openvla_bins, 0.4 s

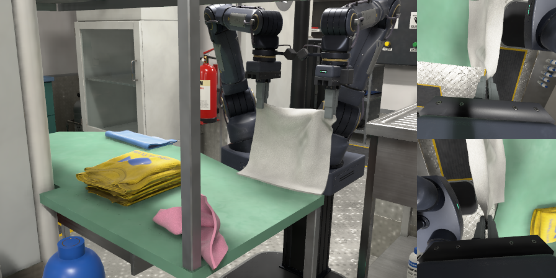R 151 -99 1222, -3 97 23, -66 15 -74, 4. L 308 -65 1087, -3 98 22, 66 -14 74, 4. Base. Camera 1267, 0 -97 -26

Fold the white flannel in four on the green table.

127 106 130 128 128 128 0 130 107 128 128 128 128 0 128 128 128
